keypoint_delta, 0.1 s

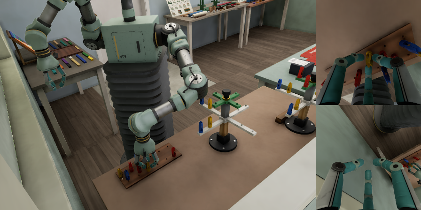R -533 466 948, 0 100 0, 84 0 -54, 26, tips 0 -21 146, 18 10 146, -19 10 147. L -127 779 707, 0 100 0, -83 0 -56, 24, tips 0 19 146, 17 -10 146, -18 -10 146. Base. Camera 829, -6 55 83, 99 10 0

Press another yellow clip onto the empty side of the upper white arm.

R500500500504500498496500503t500500500i500500500m500500500 L500504500506499503494499495t500496500i496502500m503502500 B500500500
